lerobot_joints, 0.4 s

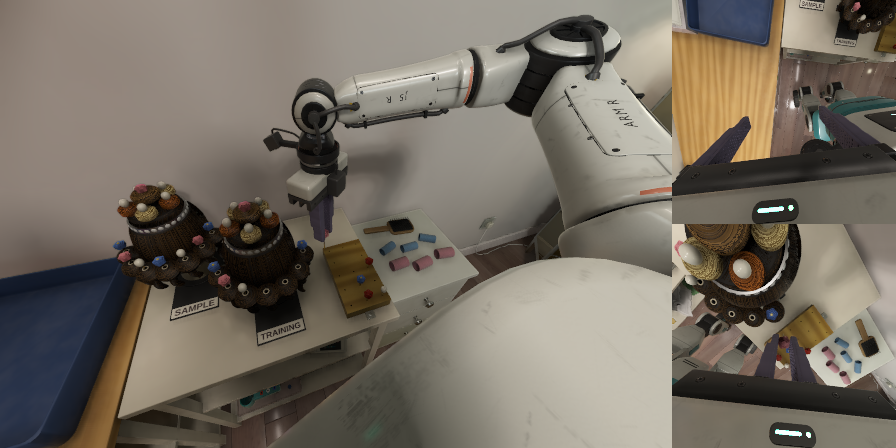R joints 113 46 -112 107 -77 80 30, 441 -216 228, 0 0 -100, 45 -89 0, 20. L joints 27 138 17 115 -26 106 -150, 208 309 512, 0 0 -100, 0 -100 0, 128. Torso joints 367. Base. Head -34 45. Camera 137 -46 599, 59 -39 -71, -56 -83 0
{"right_j1.pos": 112.8, "right_j2.pos": 46.3, "right_j3.pos": -112.5, "right_j4.pos": 107.3, "right_j5.pos": -76.8, "right_j6.pos": 80.4, "right_j7.pos": 30.3, "right_grip.pos": 16, "left_j1.pos": 27.4, "left_j2.pos": 138.1, "left_j3.pos": 17.4, "left_j4.pos": 115.0, "left_j5.pos": -26.5, "left_j6.pos": 106.3, "left_j7.pos": -149.8, "left_grip.pos": 100, "t1.pos": 367.3, "forward.pos": 0.0, "left.pos": 0.0, "turn_left.pos": 0.0, "pan.pos": -34.0, "tilt.pos": 45.1}

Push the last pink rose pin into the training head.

{"right_j1.pos": 113.6, "right_j2.pos": 36.4, "right_j3.pos": -109.6, "right_j4.pos": 106.4, "right_j5.pos": -72.9, "right_j6.pos": 80.1, "right_j7.pos": 38.8, "right_grip.pos": 0, "left_j1.pos": 27.5, "left_j2.pos": 138.1, "left_j3.pos": 17.4, "left_j4.pos": 115.0, "left_j5.pos": -26.4, "left_j6.pos": 106.3, "left_j7.pos": -149.8, "left_grip.pos": 100, "t1.pos": 367.4, "forward.pos": 0.0, "left.pos": 0.0, "turn_left.pos": 0.0, "pan.pos": -34.0, "tilt.pos": 45.1}
